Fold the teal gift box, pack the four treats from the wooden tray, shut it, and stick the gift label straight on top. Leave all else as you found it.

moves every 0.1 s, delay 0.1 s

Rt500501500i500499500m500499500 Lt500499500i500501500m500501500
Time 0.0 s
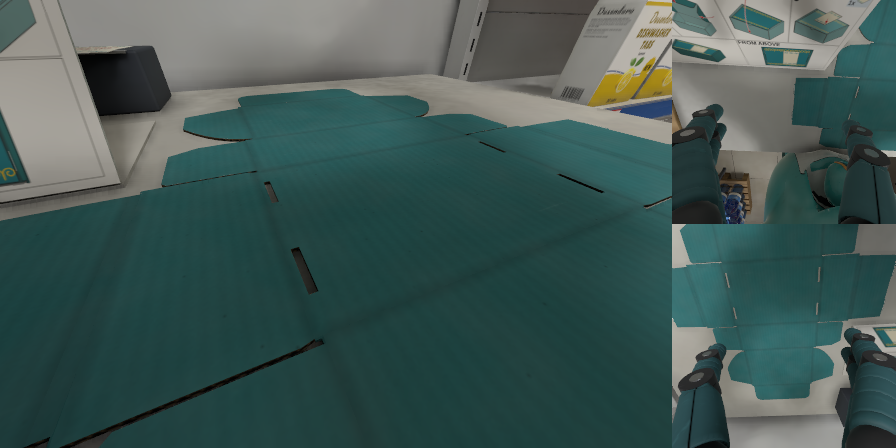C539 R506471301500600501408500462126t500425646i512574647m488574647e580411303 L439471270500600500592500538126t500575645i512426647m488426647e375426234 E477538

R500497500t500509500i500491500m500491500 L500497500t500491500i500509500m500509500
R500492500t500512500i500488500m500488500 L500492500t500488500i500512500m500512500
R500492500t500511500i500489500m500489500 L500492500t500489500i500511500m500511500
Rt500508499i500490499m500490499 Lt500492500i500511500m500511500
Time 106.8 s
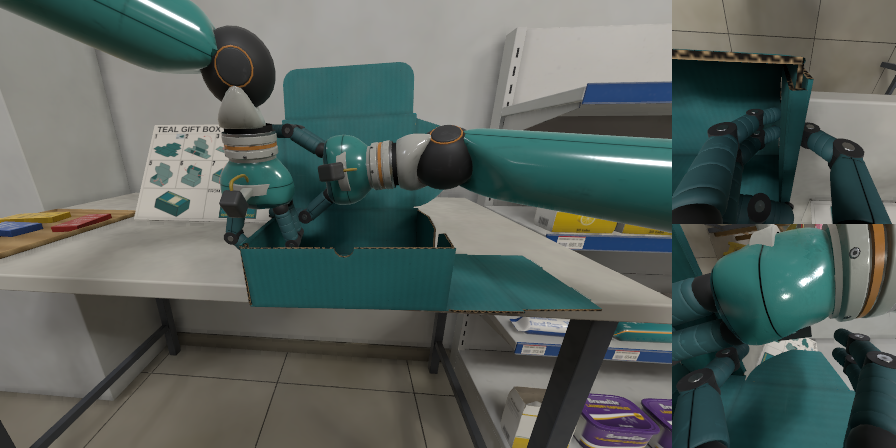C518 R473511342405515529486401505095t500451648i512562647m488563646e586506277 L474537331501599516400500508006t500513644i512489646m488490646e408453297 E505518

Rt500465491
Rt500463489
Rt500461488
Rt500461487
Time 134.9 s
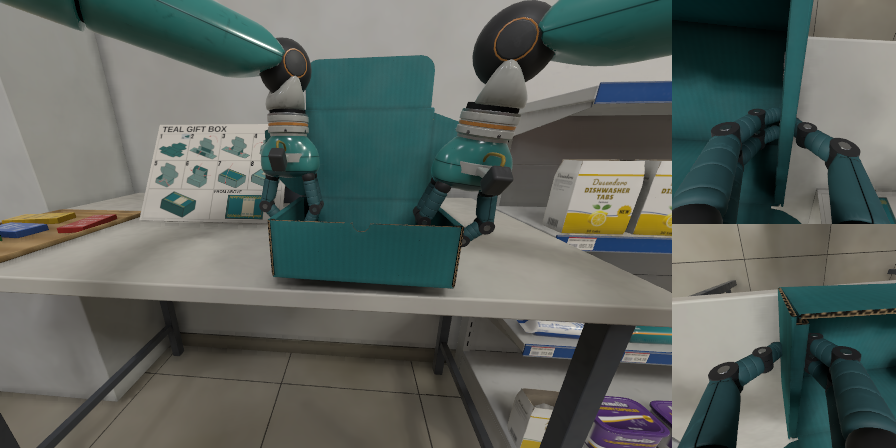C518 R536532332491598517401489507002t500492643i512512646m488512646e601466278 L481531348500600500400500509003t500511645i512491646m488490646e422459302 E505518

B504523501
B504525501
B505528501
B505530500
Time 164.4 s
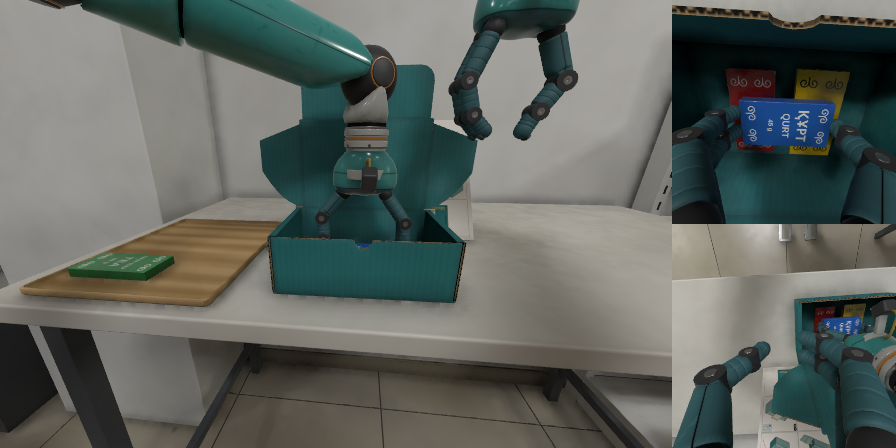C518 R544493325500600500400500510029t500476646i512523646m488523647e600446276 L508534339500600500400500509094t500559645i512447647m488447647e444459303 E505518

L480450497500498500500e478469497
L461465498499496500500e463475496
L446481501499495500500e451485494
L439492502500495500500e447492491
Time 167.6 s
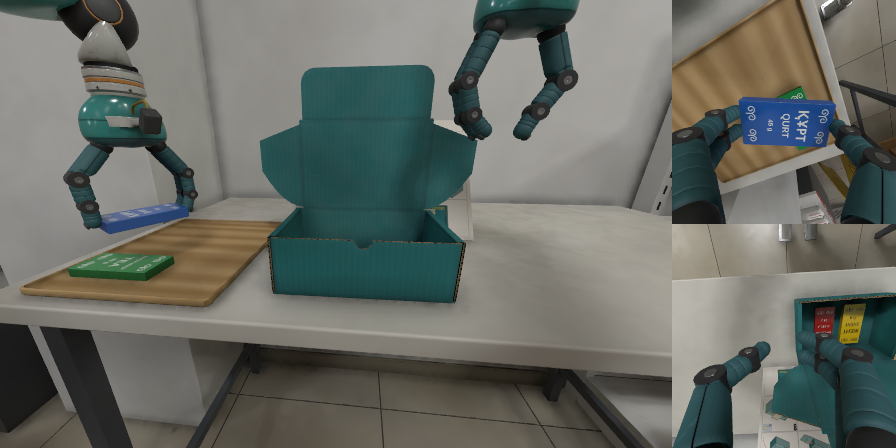C518 R544493325500600500400500510029t500476646i512523646m488523647e600446276 L432519339500600500433500425094t500559645i512447647m488447647e386447282 E505518

L529489503500531500500
L530491502499531500500
L533491502500531500500
L543492502500529500500
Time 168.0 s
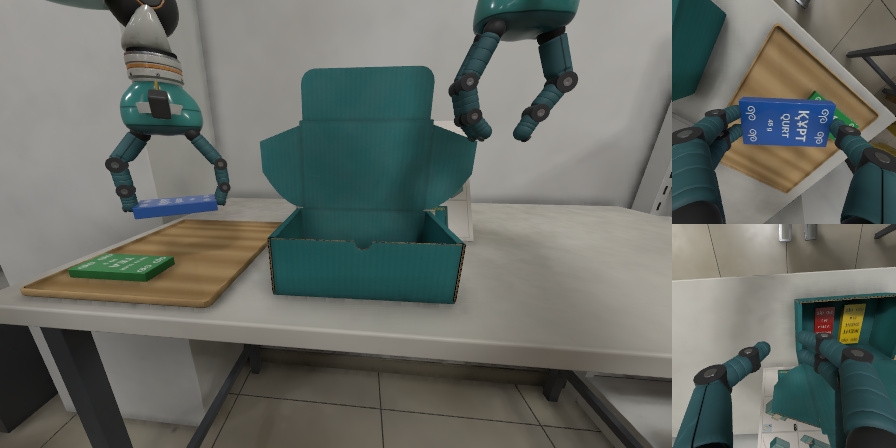C518 R544493325500600500400500510029t500476646i512523646m488523647e600447276 L445515339500600500407500464094t500559645i512447647m488447647e393447287 E505518

L555493501500525500500e535499521
L563496499500517500500e543497522
L566498499500510500500e547499520
L568499498500507500500e553502519
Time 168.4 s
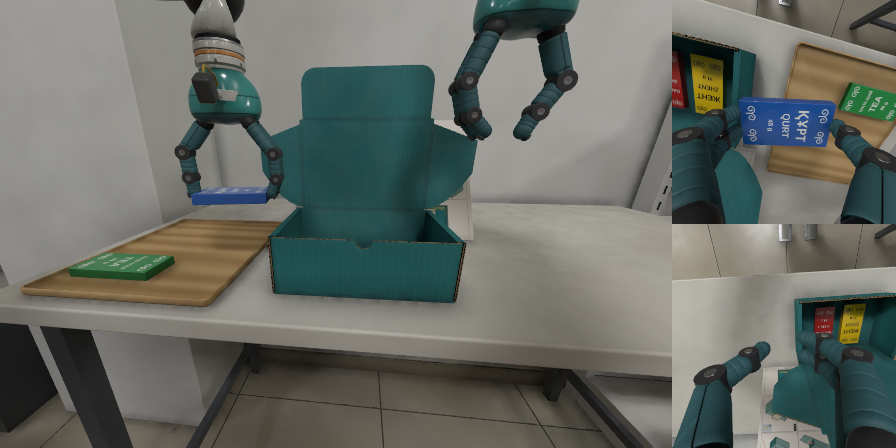C518 R544493325500600500400500510029t500476646i512523646m488523647e600446276 L469512339500600500400500496094t500559645i512447647m488447647e412446297 E505518

L567500497500506499500e554503515
L566502497500506499500e556504511
L563506499501505500500e556507507
L545528500501504500500e542518505
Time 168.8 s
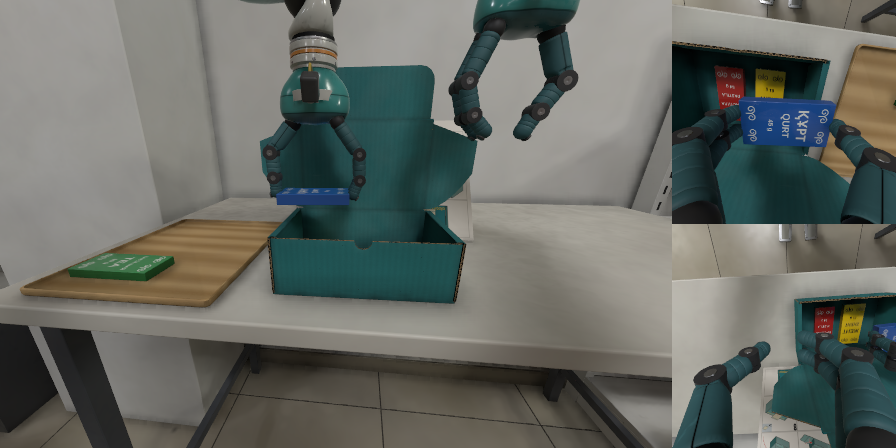C518 R544493325500600500400500510029t500476646i512523646m488523647e600447276 L499513338500600499400500506094t500559645i512447647m488447647e437449302 E505518

L524547502e525527504
L509548504e512527503
L502540503e505522502
L499527501
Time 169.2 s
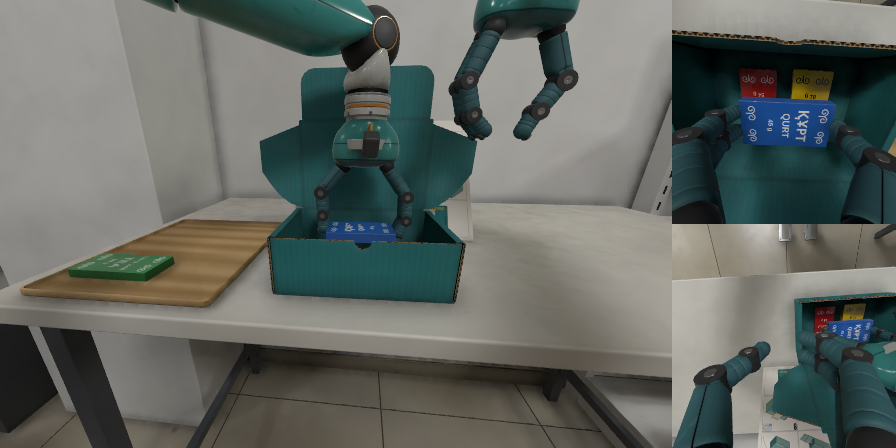C518 R544493325500600500400500510029t500476646i512523646m488523647e600446276 L509529339500600500400500509094t500559645i512447647m488447647e444458303 E505518

L499516500
L500508500
hold
hold
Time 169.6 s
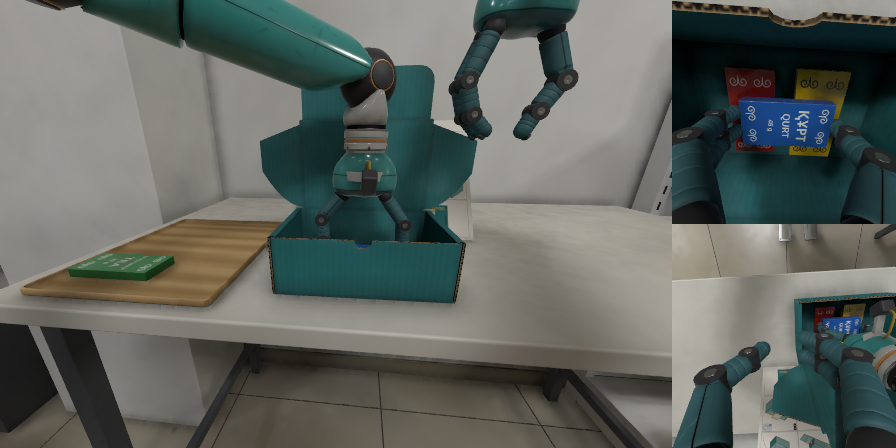C518 R544493325500600500400500510029t500476646i512523646m488523647e600446276 L509537339500600500400500508094t500559645i512447647m488447647e445462303 E505518

Lt500488501i500509500m500509500
L500500500t500496500i500503500m500503500
L499497500t500501500i500499500m500499500
L499490500t500502500i500498500m500498500
L500468499t500503500i500497500m500497500
L497449497t500504500i500496500m500496500
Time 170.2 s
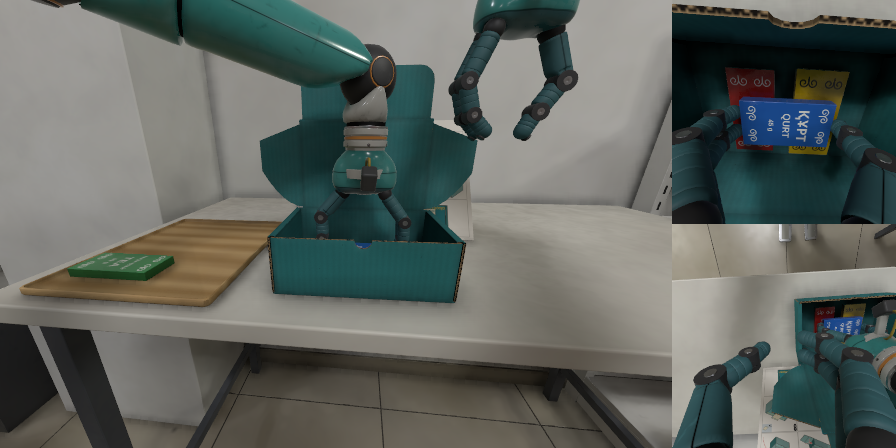C518 R544493325500600500400500510029t500476646i512523646m488523647e600446276 L508533339500600500400500508099t500562645i512445646m488446646e444459303 E505518

L480451497500499500500t500501500i500495500m500495500e478470497
L461466499499497500500t500499500e463476496
L446481501499495500500t500497500i500498500e451485494
L438493502499494500500e446493491
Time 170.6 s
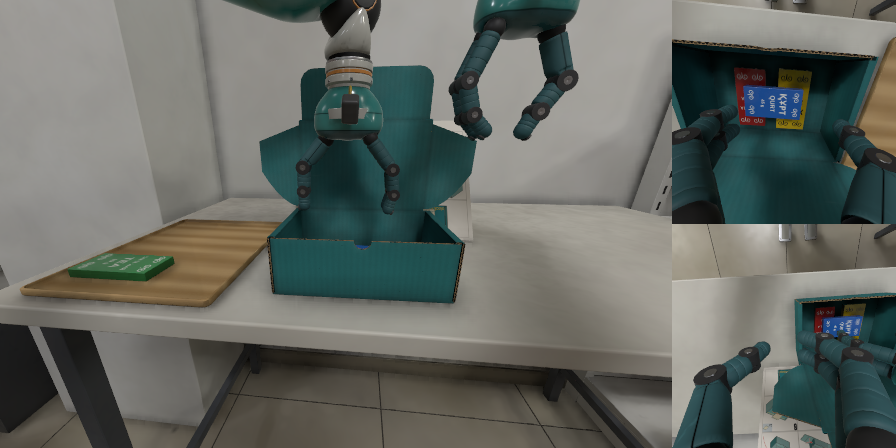C518 R544493325500600500400500510029t500476646i512523646m488523647e600447276 L497515339500600500400500505105t500563645i512441647m488441647e428449301 E505518

L436498502500494500500e447496488
L436498501500494501500t500499501e449496484
L436499501499492501500e453497481
L437500501499489500500e456498479
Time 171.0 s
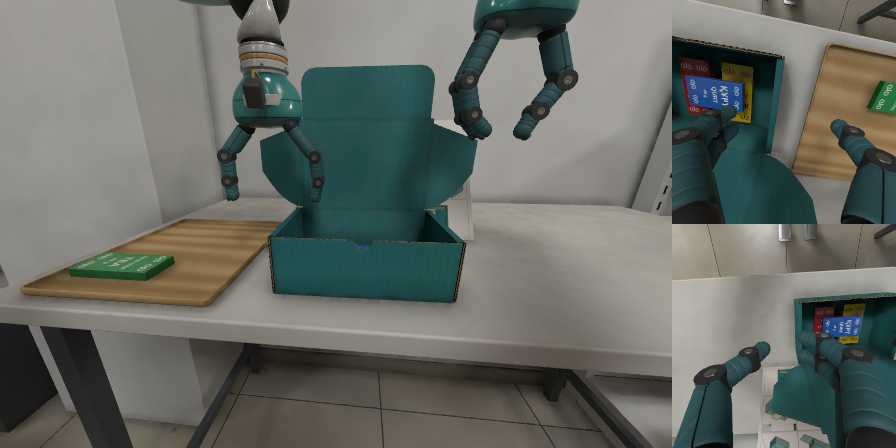C518 R544493325500600500400500510029t500476646i512523646m488523647e600446276 L469513339500600501400500496103t500561645i512441647m488441647e406447294 E505518

L443502501500482500500
L451507499499475501500
L461506499500471501500
L469507498500470500500
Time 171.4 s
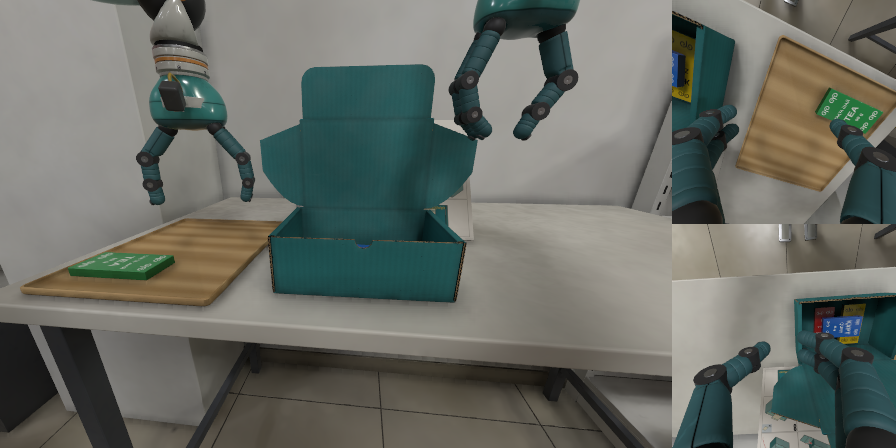C518 R544492325500600500400500510029t500476646i512523646m488523647e600446276 L445515340500600500406500465103t500561646i512441647m488441647e391447286 E505518

L472508498500470500500
L472508498500470500500e487499489
L473508498500471500500e488496488
L473507498500471500500
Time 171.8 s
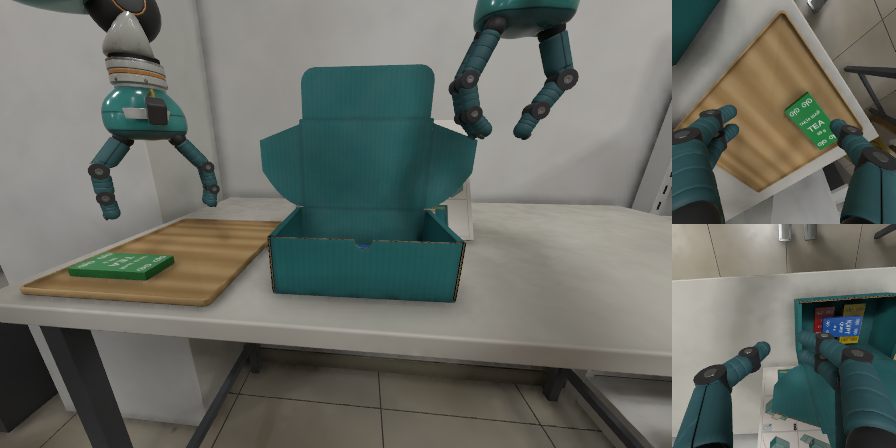C518 R544493325500600500400500510029t500476646i512523646m488523647e600446276 L433518339500600500431500427103t500561646i512441647m488441647e385447281 E505518

L472507498500470500500
L471508498500470500500
L472508498500471500500
L475507498500474500500
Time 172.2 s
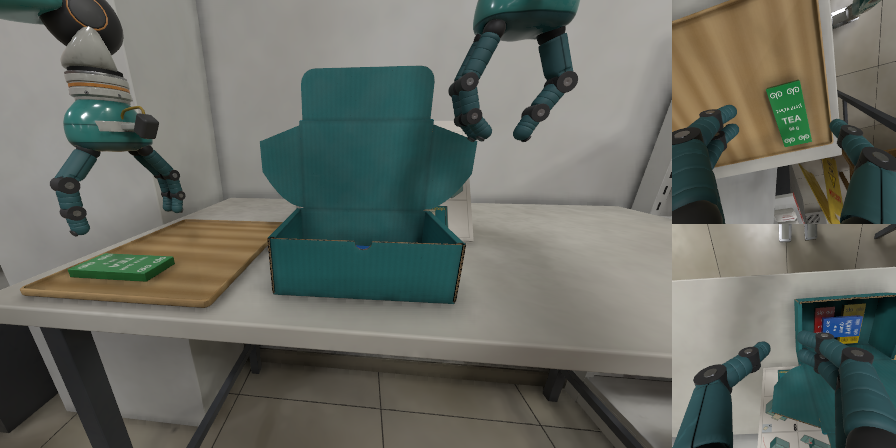C518 R544493325500600500400500510029t500476646i512523646m488523647e600447276 L420522338500600500470500404103t500561646i512441647m488441647e380448276 E505518

L486506499500484500500
L496505500
hold
hold
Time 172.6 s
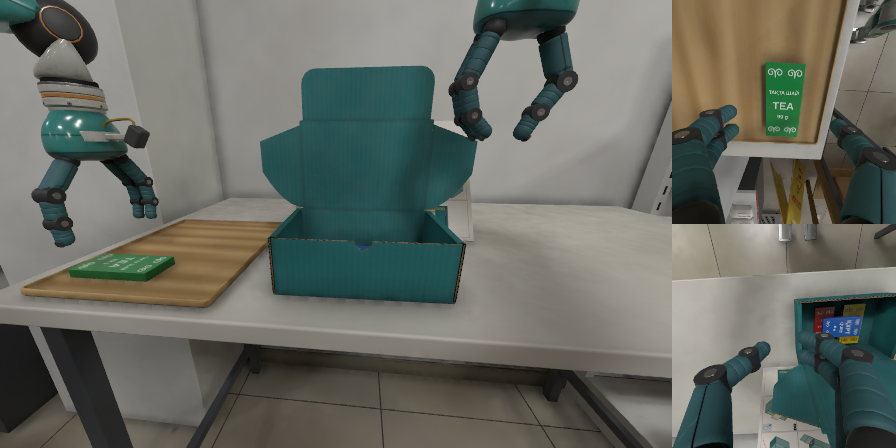C518 R544493325500600500400500510029t500476646i512523646m488523647e600447276 L415525338500600500490500400103t500561646i512441647m488441647e378449274 E505518

hold
L502510500t500495500i500505500m500505500
L503519501
L502522501i500505500m500505500
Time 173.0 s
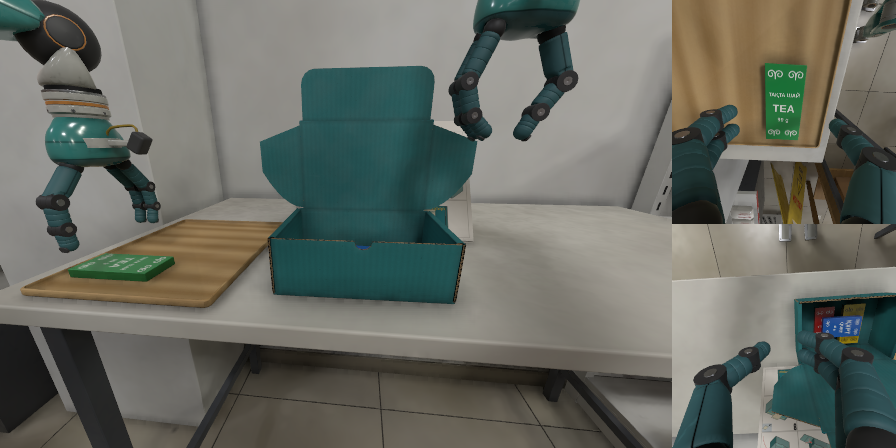C518 R544493325500600500400500510029t500476646i512523646m488523647e600447276 L416529338500600500490500401096t500558646i512444646m488444646e379451275 E505518

L501520501t500498500i500505500m500505500
L500519500t500498500i500505500m500505500e502503503
L500516499i500505500m500505500
L500512500t500497500i500505500m500505500
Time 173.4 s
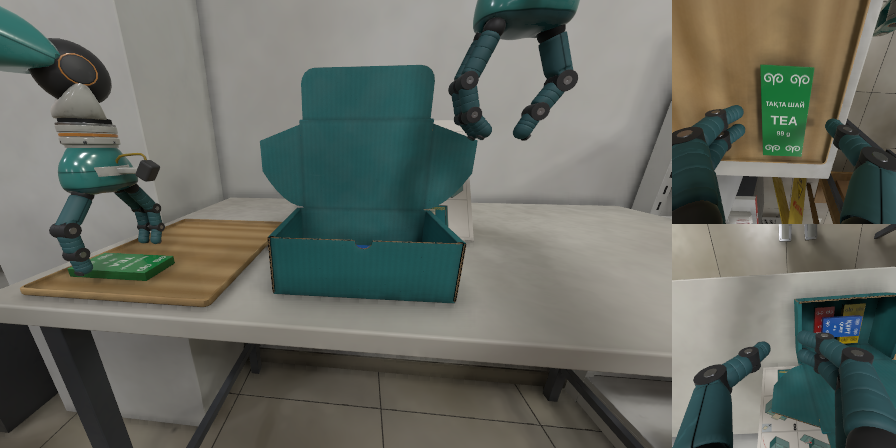C518 R544493325500600500400500510029t500476646i512523646m488523647e600446276 L416536338500600500490500401089t500555646i512449646m488449646e380452277 E505518

L500509500t500496500i500505500m500505500
L500507500t500496500i500505500m500505500
L500504500t500496500i500505500m500505500
L500502500t500496500i500505500m500505500
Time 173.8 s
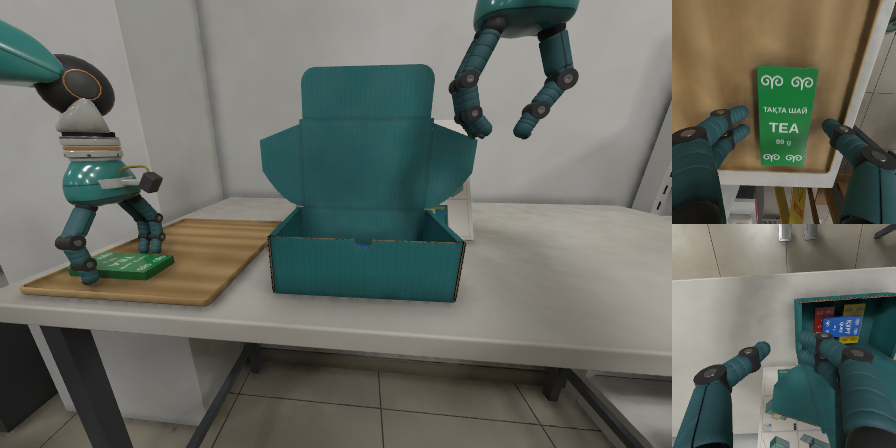C518 R544492325500600500400500510029t500476646i512523646m488523647e600446276 L416540338500600500490500401079t500551646i512455646m488455646e380454278 E505518

Lt500496500i500505500m500505500
Lt500496500i500505500m500505500
Lt500496500i500505500m500505500
Lt500496500i500505500m500505500
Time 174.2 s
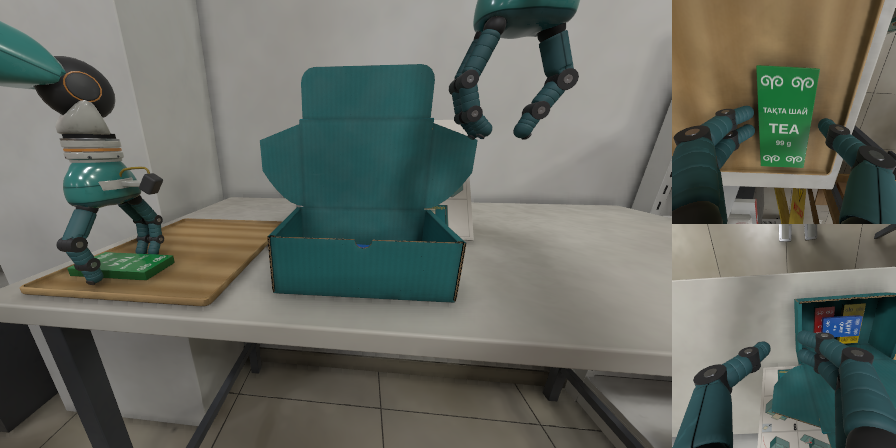C518 R544492325500600500400500510029t500476646i512523646m488523647e600446276 L416540338500600500490500401069t500546646i512460646m488460646e380454278 E505518

Lt500496500i500505500m500505500
Lt500496500i500505500m500505500
Lt500495500i500505500m500505500
Lt500495500i500505500m500505500
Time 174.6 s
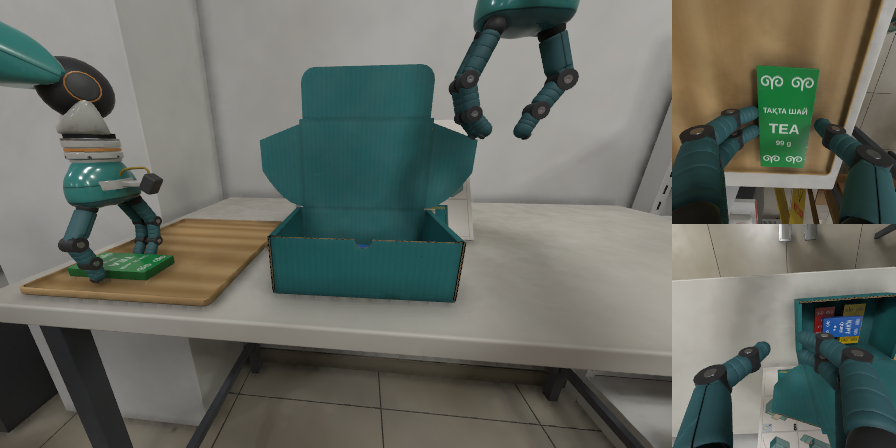C518 R544493325500600500400500510029t500476646i512523646m488523647e600446276 L416540338500600500490500401059t500542646i512466647m488465646e380454278 E505518

Lt500495500i500505500m500505500
Lt500499500i500501500m500501500
Lt500494499i500503499m500503499
Lt500489498i500507498m500507498
Lt500486497i500510498m500510498
hold
Lt500486498i500511498m500511498
hold
L501495500500501500500
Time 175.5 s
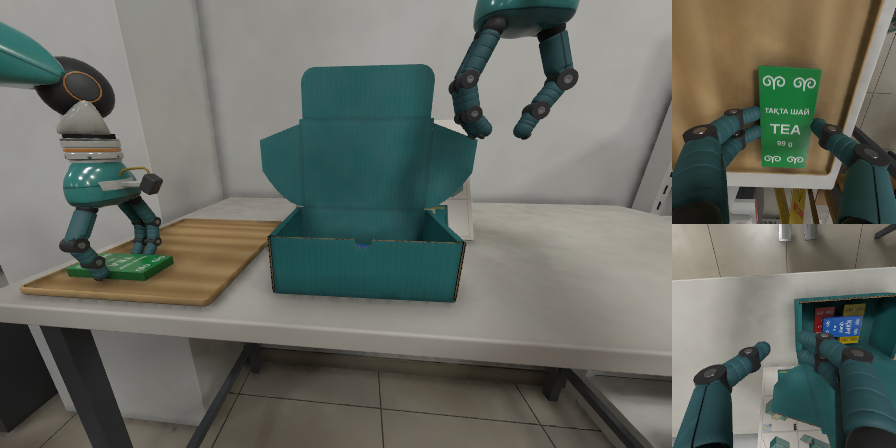C518 R544492325500600500400500510029t500476646i512523646m488523647e600446276 L416540338500600500490500401053t500538645i512468646m488468646e380454278 E505518

L503473500500505500500
L507452501500510500500
L516458502500519500500
L523478503500527501500
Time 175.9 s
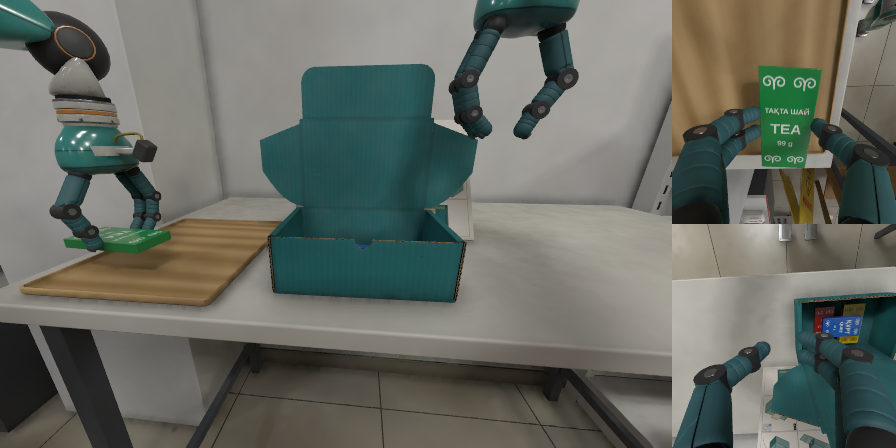C518 R544492325500600500400500510029t500476646i512523646m488523647e600446276 L420525338500600500473500404053t500538645i512468646m488468646e380449277 E505518

L525488504500531501500e513495512
L525490504500531500500
L525490503499532500500
L525490503499532500500
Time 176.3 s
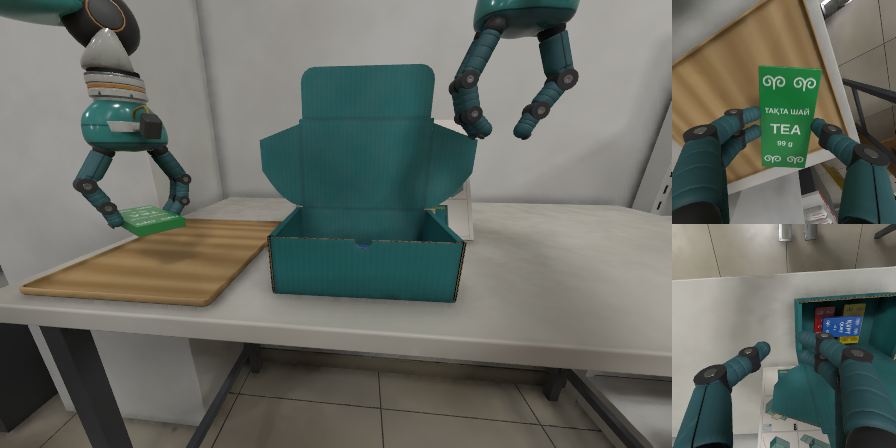C518 R544493325500600500400500510029t500476646i512523646m488523647e600446276 L431520340500600500432500427053t500538645i512468646m488468646e385448281 E505518

L526490504500531500500
L526490504500531500500
L526490504500532500500e515496510
L527490503500532500500e517495511
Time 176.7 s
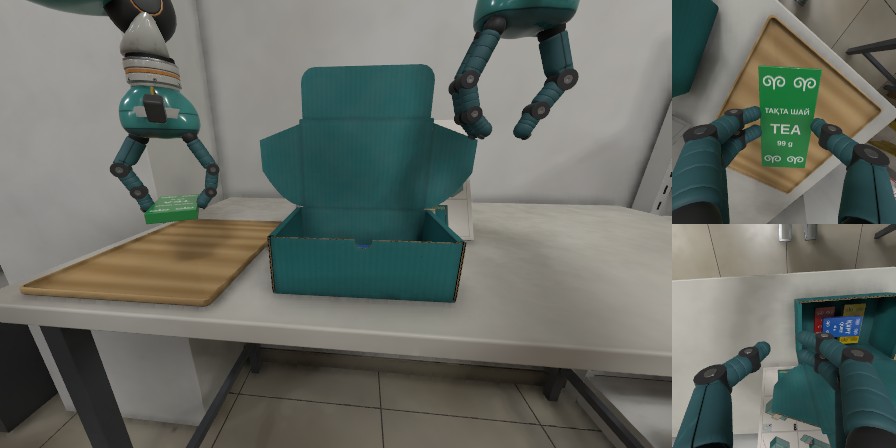C518 R544493325500600500400500510029t500476646i512523646m488523647e600446276 L442516341500600500405500467053t500538645i512468646m488468646e392448286 E505518

L535490502500530500500
L545492501500528500500
L557492500500519500500
L564497497500509500500e544499520
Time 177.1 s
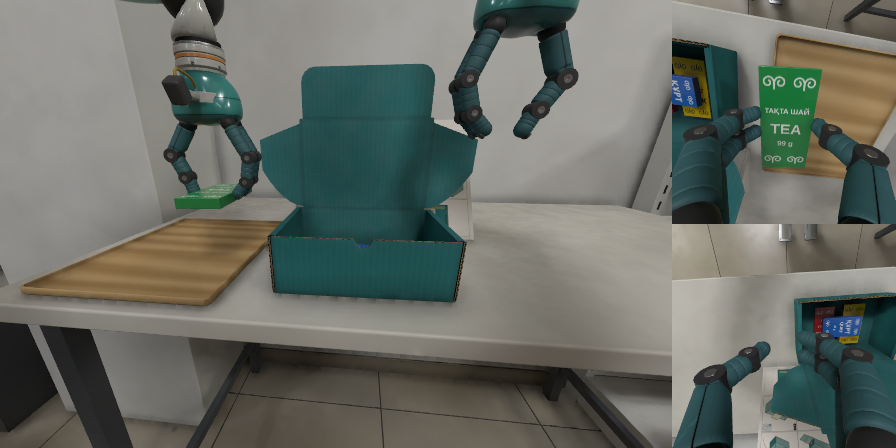C518 R544492325500600500400500510029t500476646i512523646m488523647e600446276 L461512342500600500400500506053t500538645i512468646m488468646e404447294 E505518

L568500495e549497518
L568499495
L568501495
L566501496
